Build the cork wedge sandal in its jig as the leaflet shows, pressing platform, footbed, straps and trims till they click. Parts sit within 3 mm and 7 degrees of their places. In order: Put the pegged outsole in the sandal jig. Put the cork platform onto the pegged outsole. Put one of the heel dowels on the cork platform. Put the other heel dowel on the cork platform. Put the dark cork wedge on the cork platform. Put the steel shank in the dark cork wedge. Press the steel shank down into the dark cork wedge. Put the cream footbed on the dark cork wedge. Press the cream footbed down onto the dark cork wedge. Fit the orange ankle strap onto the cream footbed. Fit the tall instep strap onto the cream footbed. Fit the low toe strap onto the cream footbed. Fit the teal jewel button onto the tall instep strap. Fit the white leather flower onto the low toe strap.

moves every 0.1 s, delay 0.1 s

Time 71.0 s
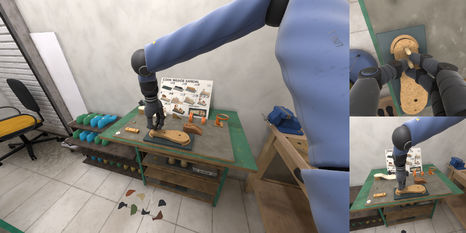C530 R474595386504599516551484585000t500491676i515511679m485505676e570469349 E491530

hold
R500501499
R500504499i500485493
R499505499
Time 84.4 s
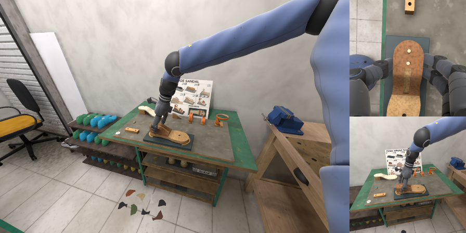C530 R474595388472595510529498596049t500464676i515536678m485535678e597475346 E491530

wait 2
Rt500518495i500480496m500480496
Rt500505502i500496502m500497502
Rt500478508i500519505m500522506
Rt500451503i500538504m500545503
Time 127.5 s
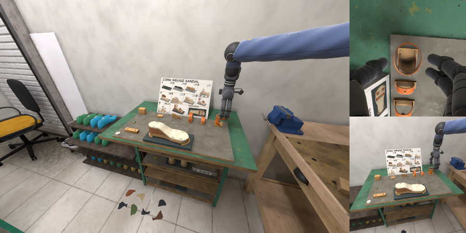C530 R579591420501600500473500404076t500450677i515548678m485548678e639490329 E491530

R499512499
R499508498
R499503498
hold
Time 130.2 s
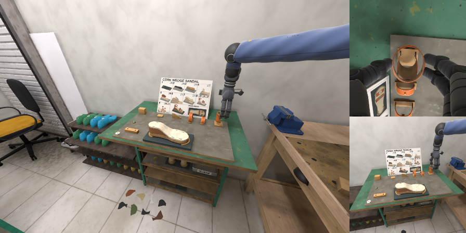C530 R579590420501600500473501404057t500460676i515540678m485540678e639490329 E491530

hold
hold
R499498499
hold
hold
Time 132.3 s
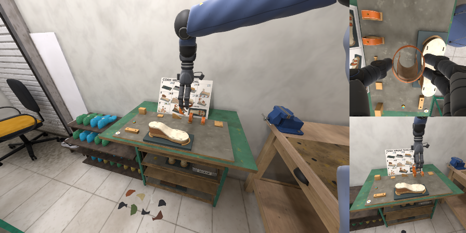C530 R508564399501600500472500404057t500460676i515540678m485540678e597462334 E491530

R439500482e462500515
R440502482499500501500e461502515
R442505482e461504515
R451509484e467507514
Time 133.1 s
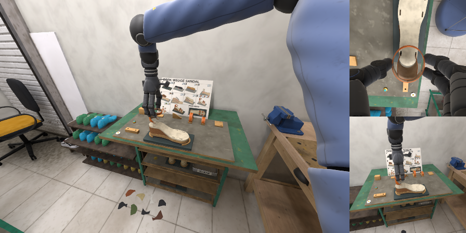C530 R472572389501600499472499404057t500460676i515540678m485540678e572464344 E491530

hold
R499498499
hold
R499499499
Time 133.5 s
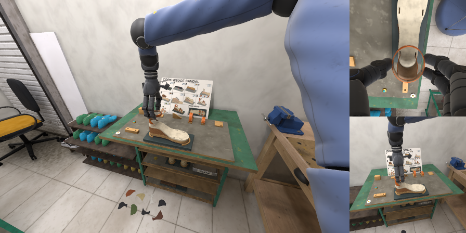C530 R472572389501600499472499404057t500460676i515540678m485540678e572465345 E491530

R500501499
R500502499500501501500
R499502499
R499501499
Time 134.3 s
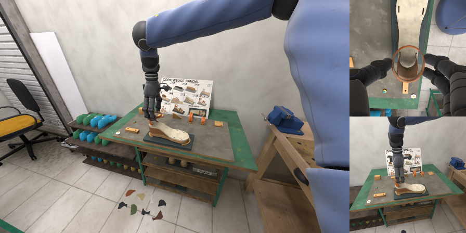C530 R472574389500600499471499404057t500460676i515540678m485540678e573466346 E491530

hold
hold
R499499499
hold
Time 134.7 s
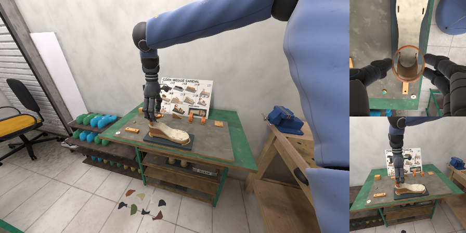C530 R472575389500600499471499404057t500460676i515540678m485540678e573467346 E491530

hold
R499501499
R499504499t500530491i500474493m500475493
R499505499
R499506499
R499509499
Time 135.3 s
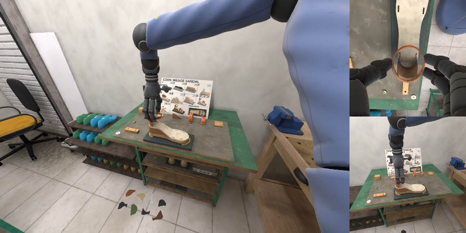C530 R472576389499600499471499404057t500460676i515539678m485539678e573467347 E491530

R499510499
R500511499t500531491i500476495m500476495
hold
R499510499
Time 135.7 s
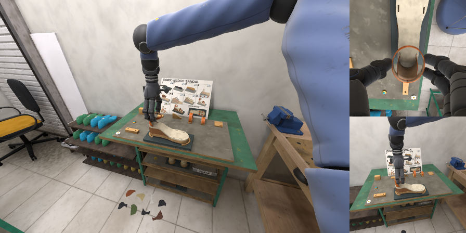C530 R472576390499600499471499404057t500460676i515539677m485539677e573468348 E491530

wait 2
R499506499
R499503498
R499500498
R499498498
R499496498e499497498
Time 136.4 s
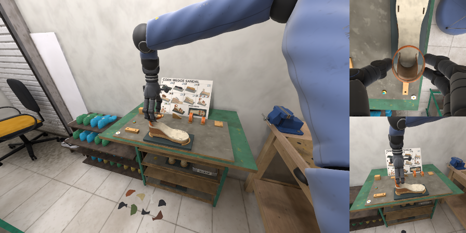C530 R472576389500600499471499404057t500460676i515540678m485540678e573467347 E491530

R499494498
hold
hold
hold
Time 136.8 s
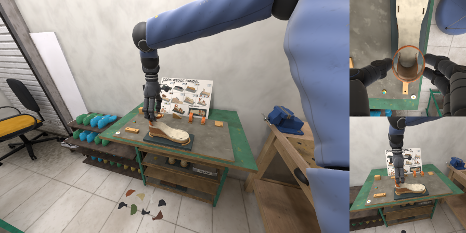C530 R472575389500600499471499404057t500460676i515540678m485540678e573466346 E491530

R499500499t500523494i500481496m500481496
R499503499t500508499i500493499m500493499
Rt500499500i500501500m500501500
Rt500498500i500502500m500502500
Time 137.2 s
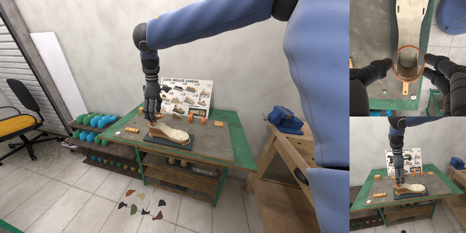C530 R472576389500600499471499404059t500459676i515541678m485541678e573467346 E491530

Rt500497500i500503500m500503500
Rt500497500i500504500m500504500
R499494499t500493500i500507500m500507500
R499488498
R499486498i500504500m500504500
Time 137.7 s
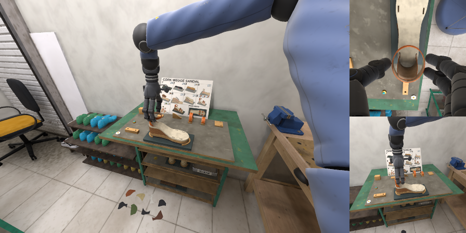C530 R472574389500600499471499404071t500453676i515546678m485546678e573466345 E491530

R499487499i500501500m500501500
R499492499
hold
hold
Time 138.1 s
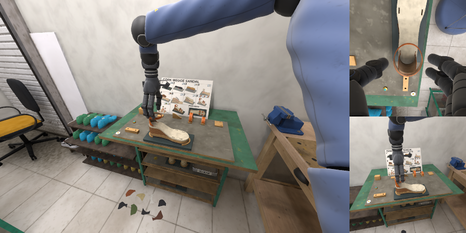C530 R472571389500600499471499404076t500450676i515548678m485548678e573465344 E491530

R499499499
R500497499t500498501i500502500m500502500
R504489501504500503500
R510481505510500506500e533494488
R520481511518500510500e553492479
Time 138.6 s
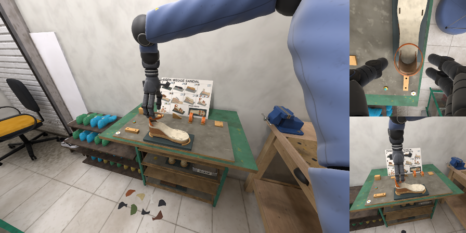C530 R474568390497600503471502404079t500448677i515550678m485550678e580463341 E491530

R527486516525500513500e569500477
R535493522530500512500e571509480
R543499529532501508500e564514483
R547505534524502503500e550517489
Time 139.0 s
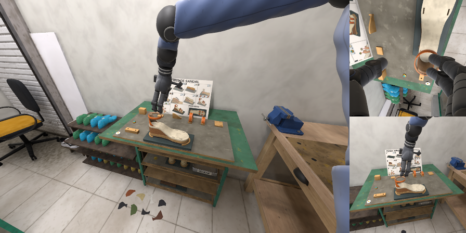C530 R486564400482590539469532411079t500448677i515550678m485550678e606464332 E491530

R548510537513502498500e537519496
R547514538504501496500e531522501
R548518539498500497500e531526504
R546522536491498503500e541537504
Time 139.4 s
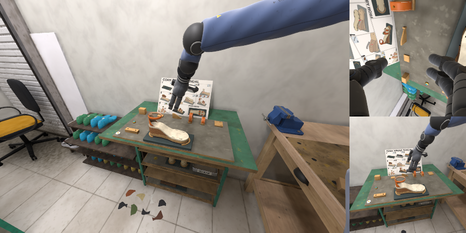C530 R507568416484583553468546417079t500448677i515550678m485550678e620473331 E491530

R542524532484496511500e548548504
R539529529480494517500e548556505
R535536527479493522500e546563506
R527539522483493522500e537561507
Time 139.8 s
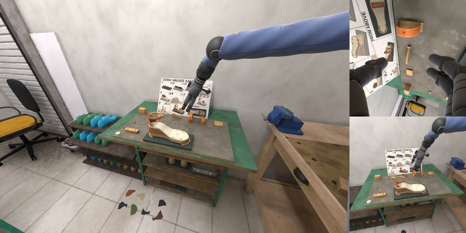C530 R524580429466589530468519407079t500448677i515550678m485550678e639495333 E491530

R517534513490495515500e524545505
R507523504496498507500
R499509499
hold
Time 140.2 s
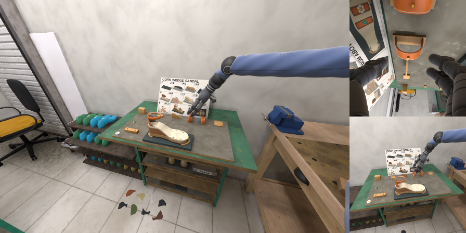C530 R529593434448584515472500404079t500448677i515550678m485550678e645506334 E491530

R499499499
hold
hold
R500507499500500501500
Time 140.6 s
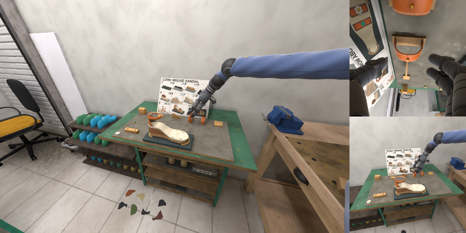C530 R529593434448584516472500404079t500448677i515550678m485550678e645506334 E491530

R500515498
R500520498
R499519499
R499516499
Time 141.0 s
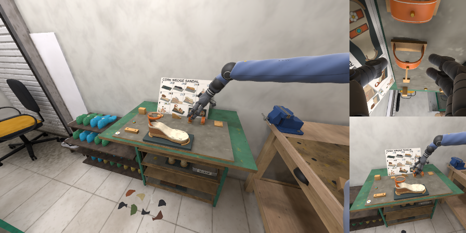C530 R530600434448584515472500404079t500448677i515550678m485550678e646511336 E491530

R499510499
R499504498e499502502
hold
hold
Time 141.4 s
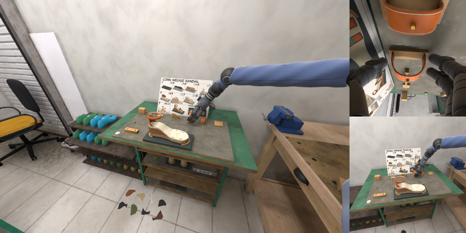C530 R530605434448584515472500404079t500448677i515550678m485550678e646512336 E491530

hold
Rt500504500i500496500m500496500
Rt500505500i500495500m500495500
Ri500495500m500495500
Rt500505500i500495500m500495500
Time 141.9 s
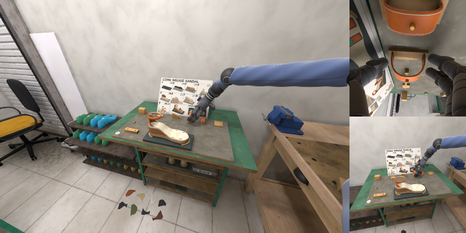C530 R530605434448584515472500404073t500452677i515547678m485547678e646512336 E491530

Rt500505500i500495500m500495500
Rt500505500i500495500m500495500
Rt500505500i500495500m500495500
Rt500500499i500500499m500495500
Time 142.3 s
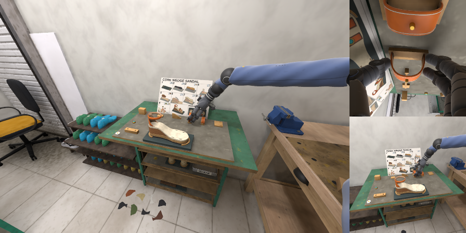C530 R530605434448584515472500404064t500456677i515543678m485542678e646512336 E491530

Ri500501500m500495500
Rt500507498i500495499m500496499
Rt500521496i500485498m500488497
Rt500531492i500477496m500480495
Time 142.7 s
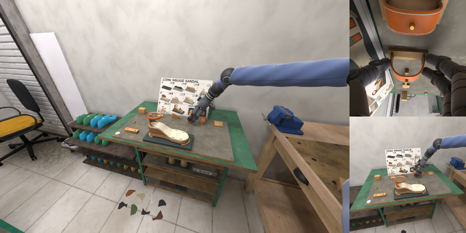C530 R530605434448584515472500404061t500458676i515542678m485539678e646512336 E491530

Rt500532491i500475495m500477494
Ri500474494m500476494
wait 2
R499496499
R499493499
R499490499
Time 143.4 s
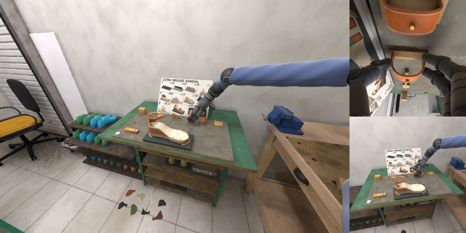C530 R530604434447584515472500404059t500459676i515542678m485539678e646511336 E491530

R499488499
R500487499
R500488499
R499491499
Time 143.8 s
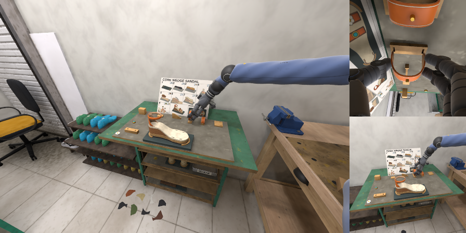C530 R530600434447584516472500404059t500459676i515542678m485539678e646510335 E491530

R499493499
hold
R499497498
hold
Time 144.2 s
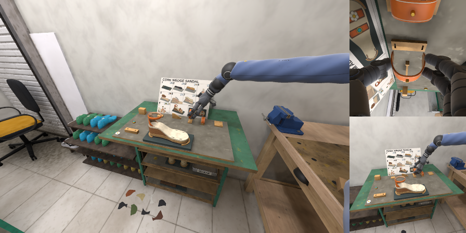C530 R530598434448584515472500404059t500459676i515542678m485539678e646509335 E491530

hold
R497488495
R494477489e500490495
R486469475
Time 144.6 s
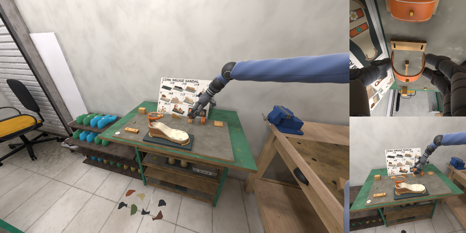C530 R529595433447584515472500404059t500459676i515542678m485539678e646507333 E491530

R478469462
R473475452
R471483447e504492490
R470489445e503492491
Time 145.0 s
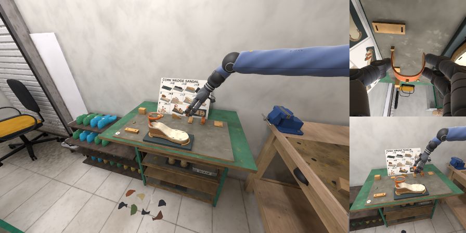C530 R520584416448584516471501404059t500459676i515542678m485539678e649503329 E491530

R469493444e501494494
R469499444499499500500
R470504446
R474510454
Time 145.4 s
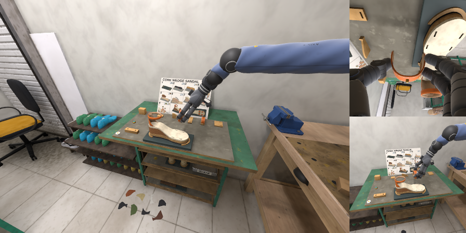C530 R507583393448584516471501404059t500459676i515542678m485539678e648500327 E491530

R480515463499500500500e496501505
R488518477e497503505
R494516490
R498511497
